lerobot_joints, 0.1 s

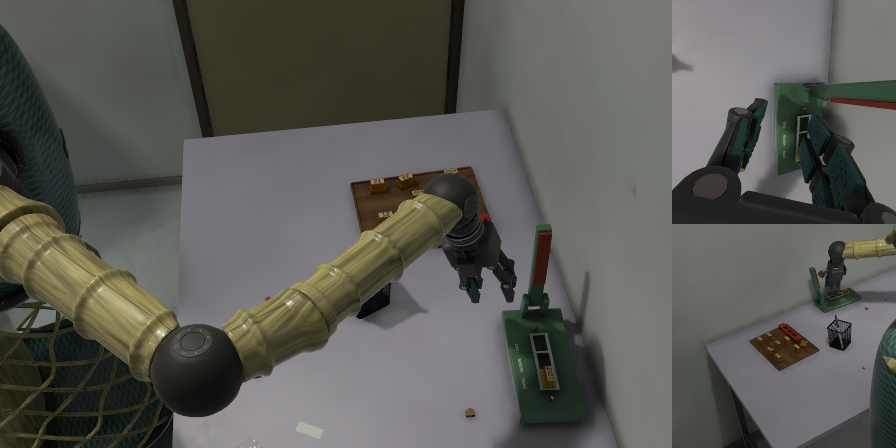R joints 102 65 73 94 -103 -70 -23, 838 -518 152, 34 -14 -93, 76 -55 36, 49. Torso joints 585. Base. Camera 333 -1285 1340, 19 63 -75, 94 -34 -5
{"j1.pos": 101.6, "j2.pos": 64.6, "j3.pos": 72.7, "j4.pos": 93.6, "j5.pos": -102.8, "j6.pos": -69.9, "j7.pos": -23.0, "grip.pos": 43, "t1.pos": 585.3, "forward.pos": 0.0, "left.pos": 0.0, "turn_left.pos": 0.0}

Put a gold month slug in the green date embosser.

{"j1.pos": 102.0, "j2.pos": 63.5, "j3.pos": 73.3, "j4.pos": 99.0, "j5.pos": -102.3, "j6.pos": -71.3, "j7.pos": -9.6, "grip.pos": 43, "t1.pos": 584.2, "forward.pos": -0.1, "left.pos": 0.0, "turn_left.pos": 0.0}
